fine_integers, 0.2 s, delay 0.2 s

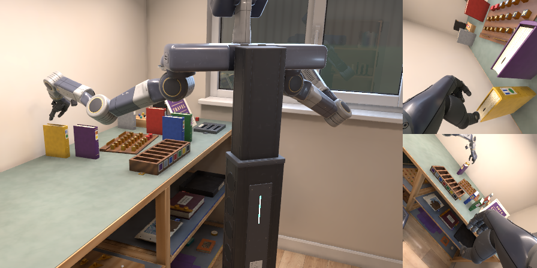R 386 -296 264, 14 0 -99, 46 88 7, 42, tips 15 18 124, 21 75 125, 4 75 125, -12 76 122, -28 78 109. L 612 644 185, 32 46 -83, -82 57 0, 26, tips 15 -19 125, 15 -75 125, 6 -44 74, -10 -40 66, -21 -39 59. Base. Camera -1166 517 590, 92 -29 -28, -30 -95 2
38574,-29589,26429,7252,29134,505,4182,1509,1827,12423,2098,7519,12523,402,7499,12522,-1243,7571,12176,-2757,7795,10947,61212,64432,18458,-12023,22943,3655,2563,1510,-1882,12475,1489,-7524,12528,628,-4366,7393,-978,-4019,6623,-2133,-3934,5947,0,0,0

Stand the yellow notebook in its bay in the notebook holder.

38561,-29581,26437,7251,29133,504,4226,1523,1780,12426,2095,7527,12521,405,7492,12525,-1246,7555,12174,-2748,7760,10963,60211,64693,16987,-12229,22859,3723,2567,1522,-1852,12479,1473,-7539,12528,625,-4367,7403,-980,-4022,6630,-2111,-3934,5955,6,-10,-1
